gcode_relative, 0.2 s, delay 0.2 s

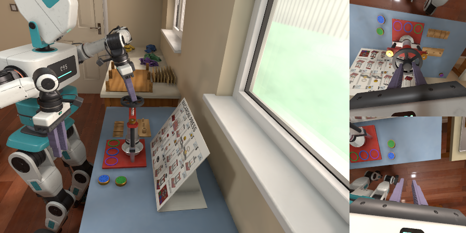R 339 -350 268, 0 0 -100, 8 -100 0, 29. L 473 10 340, 23 15 -96, -57 82 -1, 30. Base. Camera 798 -891 786, -11 86 -49, 98 18 9

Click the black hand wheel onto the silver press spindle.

T2 G91 G1 X0.1 Y0.0 Z6.7 A0.0 B0.0 C0.0 S0.0
